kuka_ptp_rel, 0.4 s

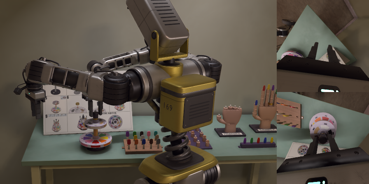R joints 95 -3 -102 77 -82 79 -99, 424 83 168, 0 0 -100, 6 100 0, 34. L joints 96 33 -114 55 106 -76 110, 581 300 152, 0 0 -100, 100 3 0, 32. Torso joints 433. Base. Camera -931 851 774, 76 -57 -31, -59 -81 3

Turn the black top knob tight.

R: PTP_REL {A1 -1.47, A2 0.45, A3 1.94, A4 0.18, A5 -1.88, A6 1.41, A7 -49.25}
